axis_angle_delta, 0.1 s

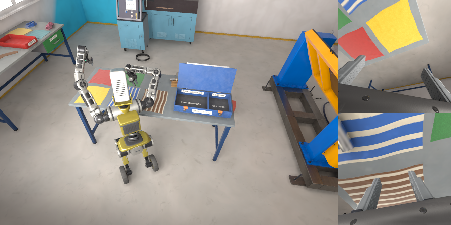R 412 -218 132, -13 -23 -96, 84 -54 1, 54. L 476 201 423, 33 9 -94, -26 97 0, 110. Base. Camera -1138 159 1386, 61 -31 -73, -43 -90 2

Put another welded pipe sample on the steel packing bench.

right position: 0.5 -4.5 0.0; rotation: -0.18 -0.90 0.41 1.2
left position: 0.0 0.0 0.0
base: 0.0 0.0 0.0
